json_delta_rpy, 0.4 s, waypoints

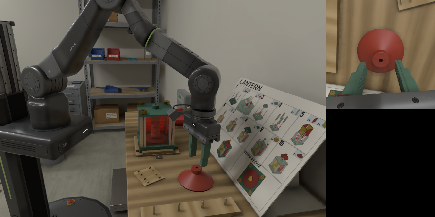R 668 -123 79, 0 0 -100, -64 77 0, 46. Base. Camera 688 -660 406, -22 92 -32, 97 24 3

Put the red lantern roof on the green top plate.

{"arm": {"position": {"x": -1.2, "y": 0.1, "z": -33.4}, "rotation": {"roll": 0.0, "pitch": 0.1, "yaw": 0.0}, "grip": 0.20}, "base": {"forward": -0.1, "left": 0.0, "turn_left": 0.0}}
